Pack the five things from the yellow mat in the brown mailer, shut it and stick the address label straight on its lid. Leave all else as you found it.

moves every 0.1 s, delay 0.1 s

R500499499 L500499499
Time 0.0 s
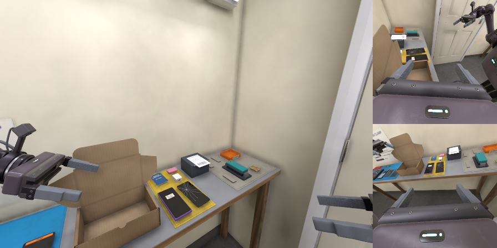C514 R566567314432541560571518568110e616588214 L435559328590538522526496404110e368562240 E488514

E500510
E501534
E501566
E502597
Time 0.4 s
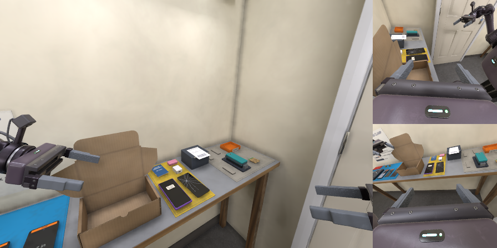C518 R567565314432541560571518568110e616586214 L435557328590538522526495403110e368560240 E488519

E502618
E502624
E502612
E501586
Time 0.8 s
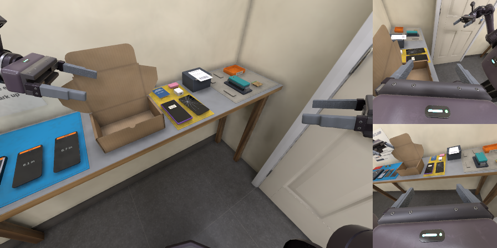C547 R567552317432541560571518568110e616574217 L436545331590538522525495403110e368547244 E488548

E501551
hold
hold
hold
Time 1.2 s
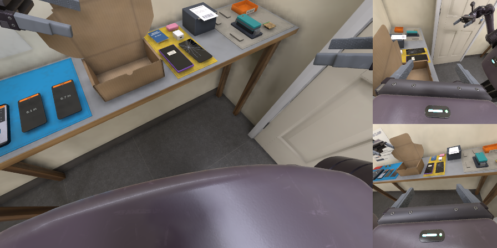C560 R567548320432541561571518568110e616569220 L436540335590538522525495403110e369543248 E489561

hold
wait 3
R500496499e500497500 L500497499e500497501
R500491499e500491500 L500491499e500492501
R500486499e500486500 L500486498e500486501
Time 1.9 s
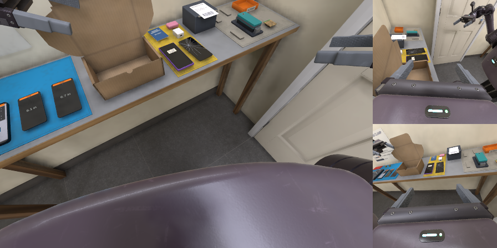C561 R567548320432541561571518568110e616569220 L436540335590538522525495403110e369543248 E489561

R500482498e500481500 L500481498e500481500
R500477498e501478501 L500477499e501478501
R500473499e503477504 L500473499e501477503
R500476500e502478504 L500476499e501479503
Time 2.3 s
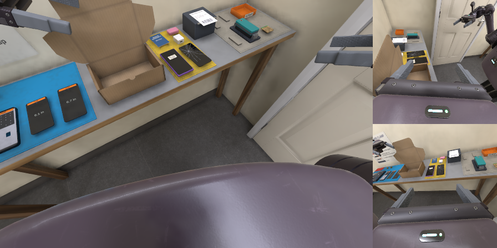C561 R567547320432541561571518568110e616569220 L436539335590538522525496403110e369542248 E489561

R500480499e500480501 L500480499e500480501
R500478498e500479500 L500479499e500479501
R499479498e500479500 L500479498e500479500
R499480499e500479500 L500479498e500479500
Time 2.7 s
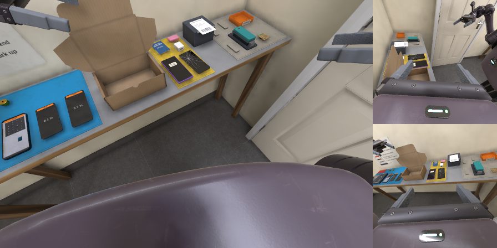C561 R567546320432541561571518568110e617569221 L436538335590538522525495403110e369542248 E489561

R500479499e500479500 L500479499e500479501
R500479499e500478500 L500479499e500479501
R500477499e501478501 L500477499e501478501
R500479499e501480501 L499479499e501480501
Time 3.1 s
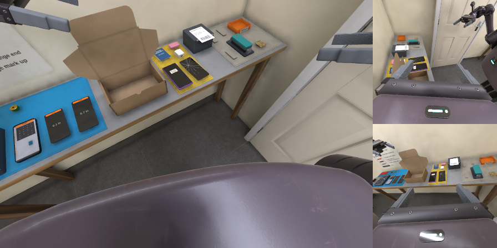C561 R567546320432541561571518568110e617569221 L436538335590538521525495403110e369542248 E489561

R500482499e500482501 L500482499e500483501
R500482499e500481500 L500482498e500482501
R500480499e500480501 L500480498e500480501
R500478498e500479501 L500478499e500479501
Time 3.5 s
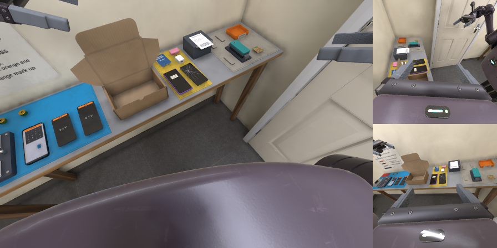C561 R567546320432541561571518568110e617569221 L436538335590538522525495403110e369542248 E489561

R500479498e500479500 L500479499e500479501
R500480499e500479500 L500479499e500480501
R500481499e500480500 L500481498e500481501
R500485499e498482498 L500485498e499482499
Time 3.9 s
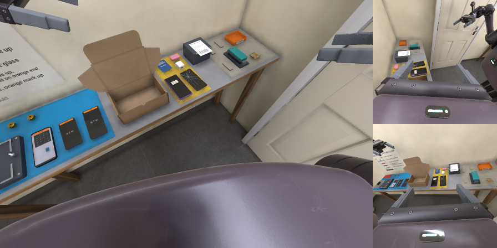C561 R567546320432541561571518568110e617569221 L436538335590538522525495403110e369542248 E489561

R500491499e499488498 L500492499e500488500
L500497499
hold
hold
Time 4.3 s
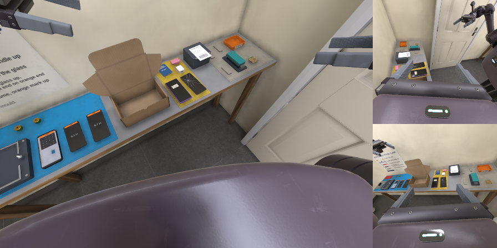C561 R567548320432541561571518568110e616570220 L436540335590538522525495403110e369543248 E489561

hold
hold
R500498498
R500496498e500496501 L500496498e500496501
R500491499e500491501 L500491499e500491501
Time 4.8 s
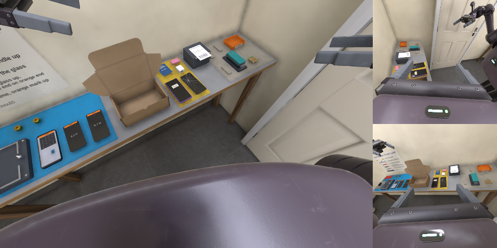C561 R567548320432541561571518568110e616569220 L436540335590538522525495403110e369543248 E489561

R500486499e501485500 L500486499e500486501
R500481498e501482501 L500481498e501482501
R500476498e502478503 L500476498e501479502
R499474499e502477504 L500474499e501478503
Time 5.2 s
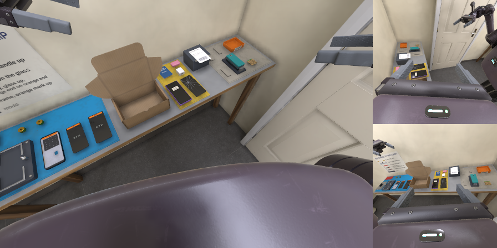C561 R567547320432541561571518568110e616569220 L436539335590538522525495403110e369542247 E489561

R499476499e502478503 L500476499e501478503
R500480499e500480500 L500480499e500480501
R500481499e500480500 L500481498e500481500
R500480498e500480501 L499480498e500480501
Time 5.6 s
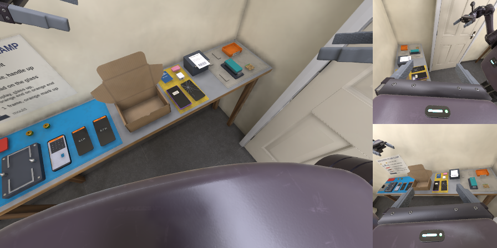C561 R567546320432541561571518568110e617569221 L436538335590538521525495403110e369542248 E489561

R500479498e500479501 L499479498e500479501
R500477499e501477501 L500477499e501478502
R500478499e501478501 L500478499e501479502
R500479498e501480501 L500479499e500480501
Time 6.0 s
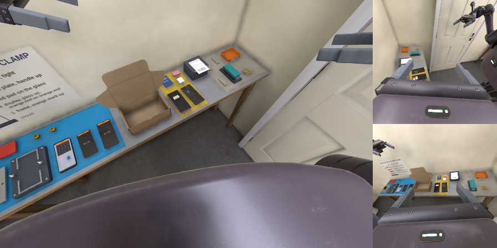C561 R567546320432541561571518568110e617569221 L436538335590538522525496403110e369542248 E489561

R500482498e500482501 L500483498e500482500
R500480499e500480501 L500481498e500481501
R500479499e500479500 L500479498e500479501
R500480498e500479500 L500479499e501479501
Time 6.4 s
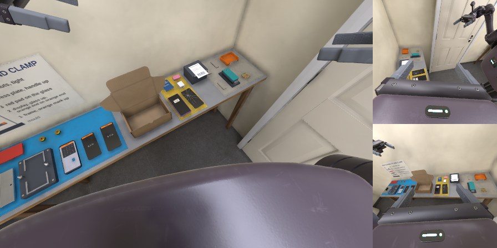C561 R567546320432541561571518568110e617569221 L436538335590538522525495403110e369542248 E489561

R500480498e501480501 L500479499e501480501
R500483499e501482501 L500482498e500483501
R499483499e500483501 L500483498e500484501
R499481498e500481501 L500482499e500482502
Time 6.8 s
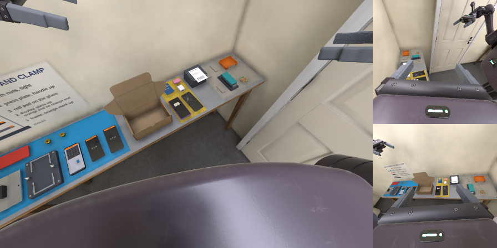C561 R567546320432541561571518568110e617568221 L436538335590538522525496403110e369542248 E489561

R500482498e499481499 L500483499e500481501
R500487499e498483498 L500487498e499484499
R500493499e499490499 L500493498e500491500
hold
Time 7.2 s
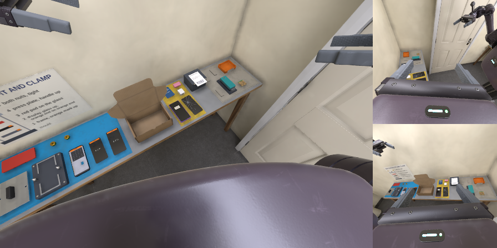C561 R567548320432541561571518568110e616570220 L436540335590538522525495403110e369543247 E489561

hold
R500498499
hold
hold
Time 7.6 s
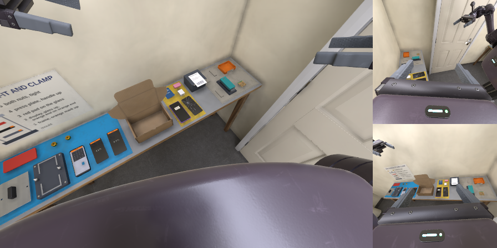C561 R567548320432541561571518568110e616570220 L436540335590538522525495403110e369543247 E489561

R502511500500500500475 L497511492500498501460
R503524504 L494525487499496502460
R502534506 L491537482499495503460
R500541507e492507489 L490544480499493504500
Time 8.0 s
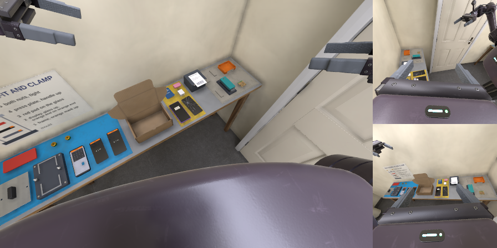C561 R568553321432541560571518568110e615570217 L435546333589540524528495404110e367545242 E489561

R498546507e492507489 L489548479498492504500
R496546507e493504490 L489548479497492504460
R495546507e494503492 L490548480497492504460
R494546506e496502495 L490548480498491505463
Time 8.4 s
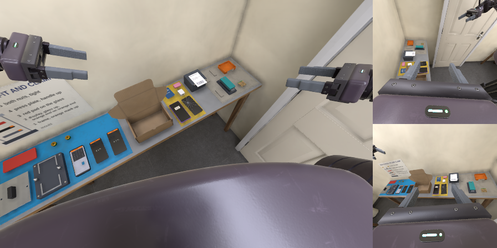C561 R567573325432541560571518568085e611573212 L430567324583546533539494408067e365549224 E489561

R492547505e497502496 L489548480498491505500
R491546504 L489547480497491505500
R490546504500502498500e504488499 L489548479497491505500
R489546503499503497500e510475502 L489548479498491505500
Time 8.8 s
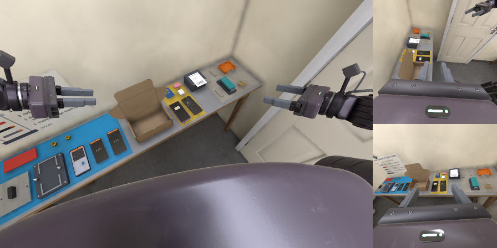C561 R564594328432541560571518568085e610573210 L425588316574553542552494415030e366546209 E489561

R488546501497506494500e514469507 L489548480498491505500
R488547500495509492500e515473515 L489548480498491505500
R486546499494510491500e516479521 L488548479497491505500
R484545497494510490500e516485529 L489547479497491505500
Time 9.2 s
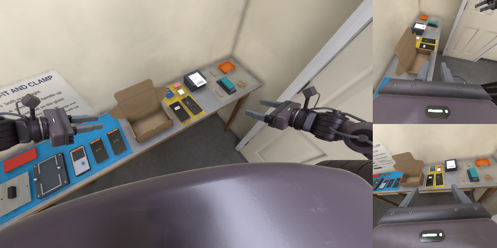C561 R558616330441549564578514561085e615562214 L421611307563560549564496423030e369542201 E489561

R483545495495510490500e517488539 L489547479498491505500
R483542493495510490500e519484556 L489547480498492505500
R484536489495509491500e517478573 L490543481498493504500
R484530488496508493500e508483584 L491538483499494503500
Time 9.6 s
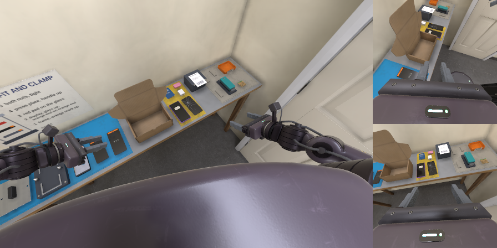C561 R551636328460562567588506547085e623555232 L416632298552566555574498433030e369541200 E489561

R484523489497506495500 L493531486499495503500
R487515490498504496500 L495523488499496502500
R492508492 L497514491499498501500
R497503495500501499500
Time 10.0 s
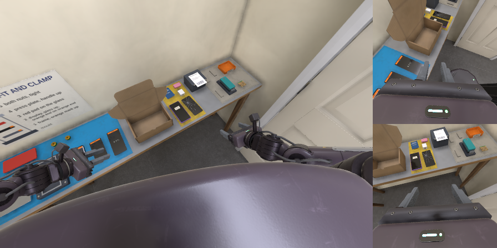C561 R544647323472569566592501539085e624552262 L413647292545569557579500439030e368542202 E489561

hold
L501499499
hold
hold
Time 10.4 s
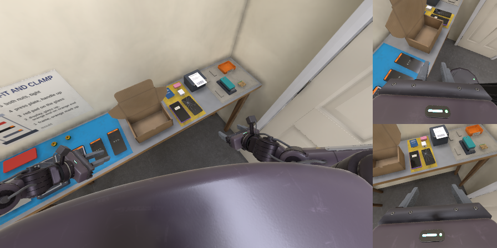C561 R543648322473570566592500538085e623552266 L412648291544569557579500439030e368543203 E489561

hold
L501499499
hold
hold
hold
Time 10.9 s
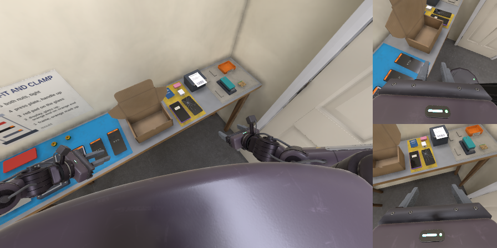C561 R543648322473570566592500538085e623552266 L412648291544569557579500439030e368543203 E489561

B503499503
B511496512
B522492524
B533488534
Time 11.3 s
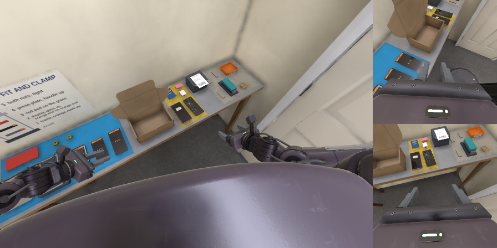C560 R543648323473569567592500538085e623553266 L412648292544569557579500439030e368543205 E489561

B541486542
B547485548
B549484551
B549484552
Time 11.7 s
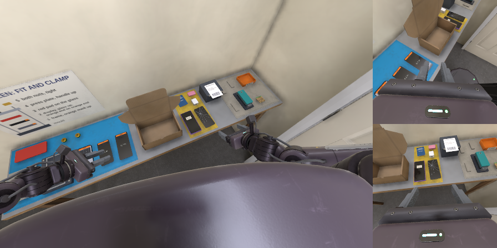C561 R543648322473570566592500538085e622552261 L412648292544569557579500439030e367543202 E489561

B546485549
B542486544
B535488537
B525491528
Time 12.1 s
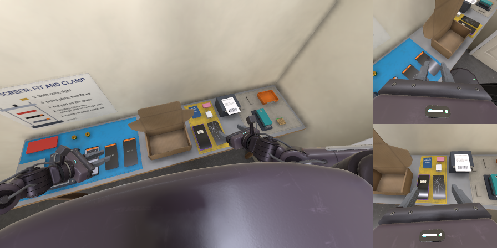C561 R543648322473570566592500538085e623552261 L412648291544569557579500439030e367543201 E489561

B515495516
hold
hold
hold
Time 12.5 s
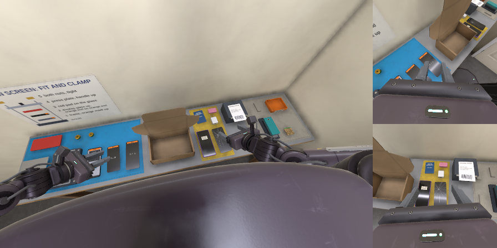C561 R544648321473570566592500538085e623552264 L412648290544569557579500439030e368542201 E489561

hold
hold
hold
hold
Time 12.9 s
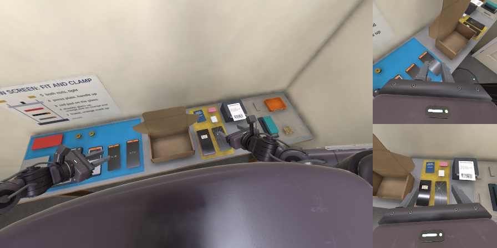C561 R543648322473570566592500538085e623552266 L412648292544569557579500439030e368543203 E489561

hold
hold
hold
R501512503500500500495
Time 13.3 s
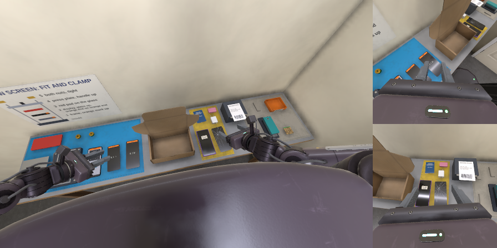C561 R543648322473570566592500538085e623552266 L412648291544569557579500439030e368543202 E489561

R503527508e490510530
R504538511500502500500e485521535
R504545511500504500500e483529531
R504547511499505500500e482532524
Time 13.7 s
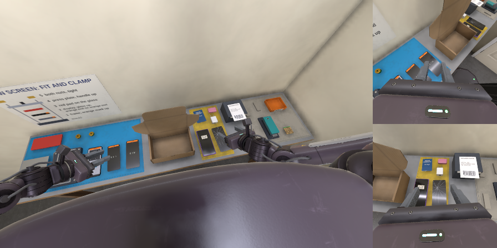C561 R545661326474570567593500536080e619557276 L412648291544569557579500439030e368543202 E489561

R504545510499505500500e483532516
R502536508500504500500e486529508
R501526505500503500500e490522503
R500514503e495511501
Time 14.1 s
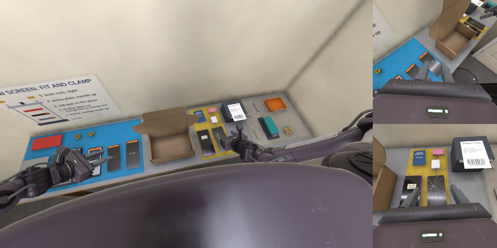C561 R546680331479570568595500530080e611571284 L412648291544569557579500439030e368543202 E489561

hold
hold
hold
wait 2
R502499498
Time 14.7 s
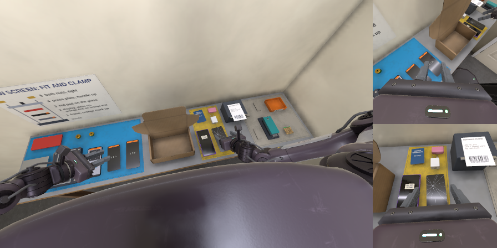C561 R545682331479570568596500529080e610574284 L412648291544569557579500439030e368543202 E489561

hold
hold
hold
R499508502
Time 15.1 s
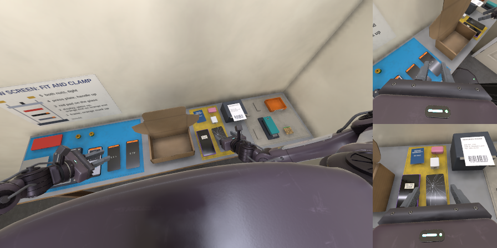C561 R546682331479570568596500529080e610574284 L412648291544569557579500439030e368543202 E489561

R498518505
R497523507
R498523507
R499519504
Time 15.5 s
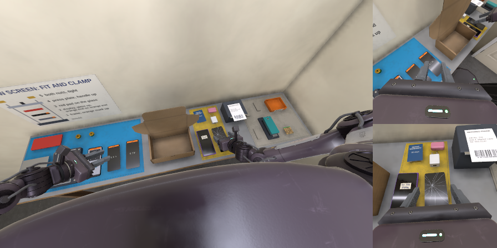C561 R545690334479570568596500529080e606579286 L412648291544569557579500439030e368543202 E489561

R499513503
R500507501
hold
hold
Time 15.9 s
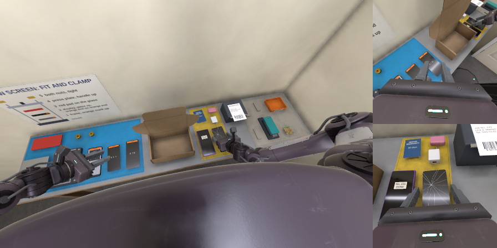C561 R544695335479570568596500529080e603583287 L412648291544569557579500439030e368543202 E489561

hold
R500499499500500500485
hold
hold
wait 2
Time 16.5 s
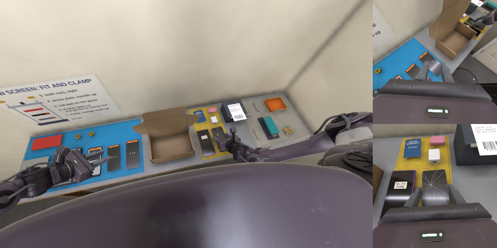C561 R544695335479570568596500529069e603583287 L412648291544569557579500439030e368543202 E489561

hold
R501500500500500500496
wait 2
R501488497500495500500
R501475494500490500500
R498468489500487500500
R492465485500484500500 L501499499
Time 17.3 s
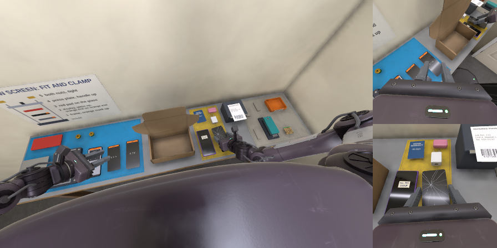C561 R545690334474571566593500536068e607578286 L412648291544569557579500439030e368543202 E489561

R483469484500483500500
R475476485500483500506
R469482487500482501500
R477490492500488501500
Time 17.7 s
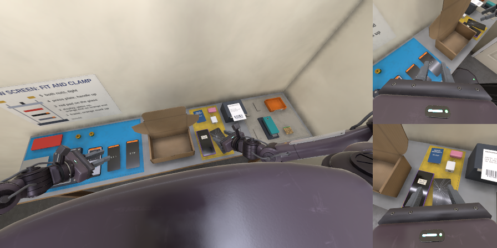C561 R537677328459571558581499558064e613568282 L412648291544569557579500439030e368543203 E489561

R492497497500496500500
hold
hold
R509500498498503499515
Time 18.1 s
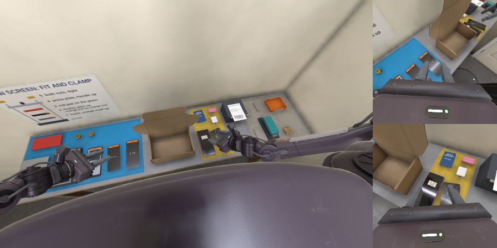C561 R532674326453571553574500567065e614567282 L412648291544569557579500439030e368543202 E489561

R517502497495506497500
R523504497493508495500
R525505497492509494500
R524508498491510494500
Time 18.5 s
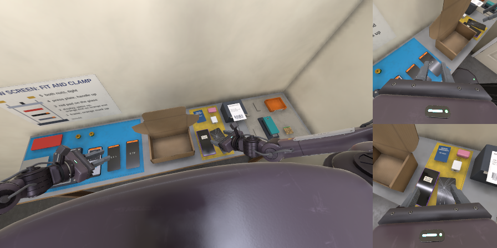C561 R538675325460576551579501561080e615565280 L412648291544569557579500439030e368543202 E489561

R522512499491510494500
R516514500493508495500
R508513500495506497500
R504508500497503498500
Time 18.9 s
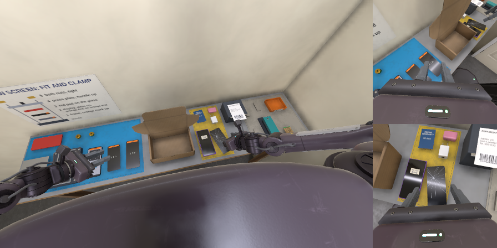C561 R547680325474585546587500549080e615564280 L412648291544569557579500439030e368543203 E489561

R501502499
hold
hold
R499508501
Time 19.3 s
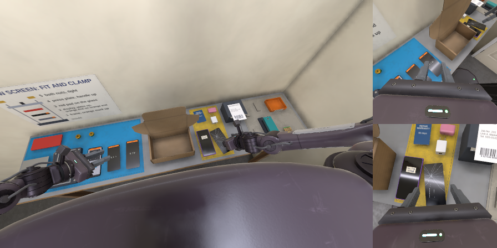C561 R548682325477587544589500547080e615565281 L412648291544569557579500439030e368543202 E489561

R498518503
R497523503
R498524503
R499520503
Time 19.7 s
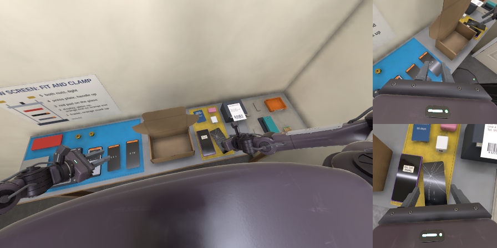C561 R547689326477587544589500547080e611569285 L412648291544569557579500439030e368543202 E489561

R499513501
R499506500
hold
hold
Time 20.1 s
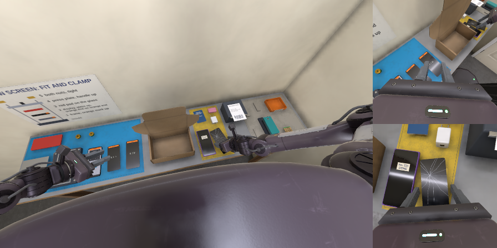C561 R546696327477587544588500547080e608574287 L412648291544569557579500439030e368543202 E489561

hold
R501499499500500500485
hold
hold
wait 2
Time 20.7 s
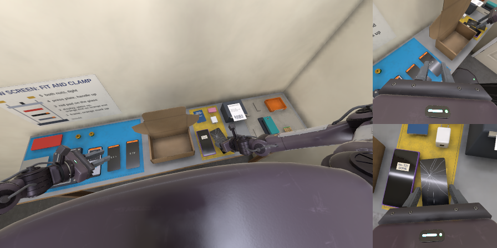C561 R546696327477587544588500547069e608574287 L412648291544569557579500439030e368543202 E489561

hold
hold
R500500499500500500495
Re498499504
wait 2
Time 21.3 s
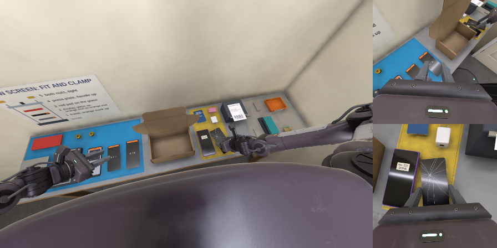C561 R546696327477587544589500547068e608573288 L412648291544569557579500439030e368543202 E489561

hold
R497487498500495500500
R491474496500490500500
R482468493500486500500
